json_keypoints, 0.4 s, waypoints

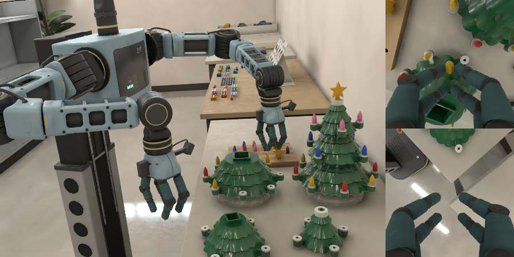R 346 -367 965, 0 0 -100, 87 -50 0, 26, tips 19 -21 131, 19 21 131, -19 21 131, -19 -21 131. L 507 119 918, 0 1 -100, 67 -75 0, 10, tips 18 13 131, 19 -13 131, -19 -9 129, -19 8 130. Base. Camera 679 -1049 1406, -33 88 -33, 94 32 -9
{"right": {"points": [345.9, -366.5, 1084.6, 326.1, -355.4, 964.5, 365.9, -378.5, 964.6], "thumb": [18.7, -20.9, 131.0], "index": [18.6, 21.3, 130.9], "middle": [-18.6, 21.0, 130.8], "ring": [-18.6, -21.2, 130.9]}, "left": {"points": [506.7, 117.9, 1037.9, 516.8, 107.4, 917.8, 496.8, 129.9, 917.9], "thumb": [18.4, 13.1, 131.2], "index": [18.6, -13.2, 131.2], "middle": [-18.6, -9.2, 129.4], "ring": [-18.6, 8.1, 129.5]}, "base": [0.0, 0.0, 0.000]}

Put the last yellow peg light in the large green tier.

{"right": {"points": [346.0, -367.0, 1084.4, 326.1, -355.8, 964.4, 365.9, -378.9, 964.5], "thumb": [18.7, -20.5, 131.2], "index": [18.6, 21.0, 131.0], "middle": [-18.6, 20.3, 130.7], "ring": [-18.6, -20.4, 130.9]}, "left": {"points": [513.4, 9.7, 1013.0, 523.4, 6.7, 893.0, 504.4, 12.8, 892.9], "thumb": [18.4, 9.5, 130.1], "index": [18.6, -8.4, 129.6], "middle": [-18.6, -9.9, 129.4], "ring": [-18.6, 7.6, 129.5]}, "base": [0.1, 0.1, 0.000]}
